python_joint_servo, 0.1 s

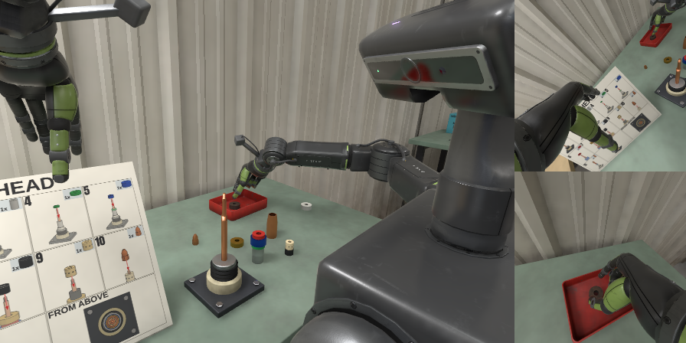R joints 96 45 -96 79 -121 56 -85, 684 -273 61, 32 37 -87, 76 -65 0, 28, tips 15 17 124, 15 75 126, 7 44 64, -10 43 57, -22 42 52. L joints -22 124 64 102 116 -80 24, 411 244 318, 2 0 -100, -94 34 -1, 96, tips 15 12 123, 21 -106 124, 4 -106 125, -13 -107 122, -28 -104 102. Torso joints 227. Base. Camera -25 335 429, 68 -67 -30, -70 -72 3
right.servo_j([1.668, 0.792, -1.668, 1.378, -2.105, 0.983, -1.480])
right.gripper.move(0.028)
right.move_thumb(0.015, 0.017, 0.124)
right.move_index(0.015, 0.075, 0.126)
right.move_middle(0.007, 0.044, 0.064)
right.move_ring(-0.010, 0.043, 0.057)
right.move_little(-0.022, 0.042, 0.052)
left.servo_j([-0.387, 2.167, 1.115, 1.772, 2.018, -1.393, 0.425])
left.gripper.move(0.096)
left.move_thumb(0.015, 0.012, 0.123)
left.move_index(0.021, -0.106, 0.124)
left.move_middle(0.004, -0.106, 0.125)
left.move_ring(-0.013, -0.107, 0.122)
left.move_little(-0.028, -0.104, 0.102)
torso.move(0.227)
base.move(0.000, 0.000, 0.000)

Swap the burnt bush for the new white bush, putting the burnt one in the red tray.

right.servo_j([1.698, 0.846, -1.653, 1.411, -2.056, 0.992, -1.553])
right.gripper.move(0.040)
right.move_thumb(0.015, 0.009, 0.124)
right.move_index(0.015, 0.084, 0.125)
right.move_middle(0.007, 0.043, 0.073)
right.move_ring(-0.010, 0.042, 0.061)
right.move_little(-0.021, 0.038, 0.056)
